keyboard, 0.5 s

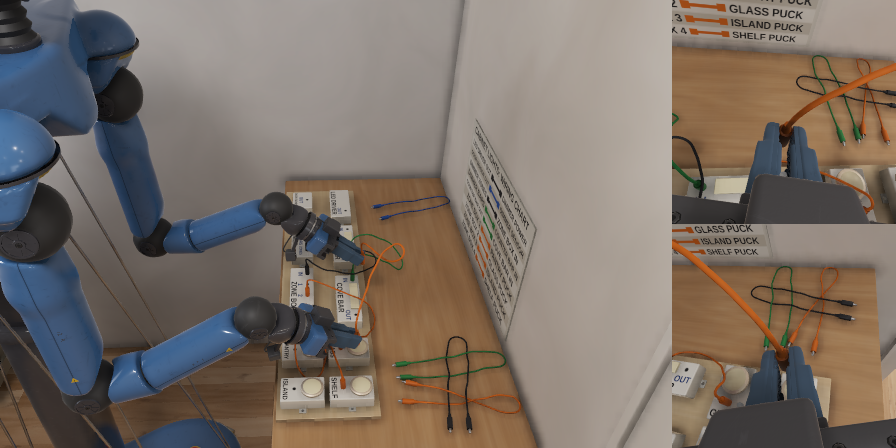R 36 850 761, 78 55 29, 35 -1 -94, 10. L 55 849 1013, 83 55 -9, -12 2 -99, 10. Base. Camera 1059, 0 60 80, 100 -1 0

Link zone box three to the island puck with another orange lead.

R> a91 f80 w1 q1 j1 x10 L> a94 f79 w1 e1 j1 x10
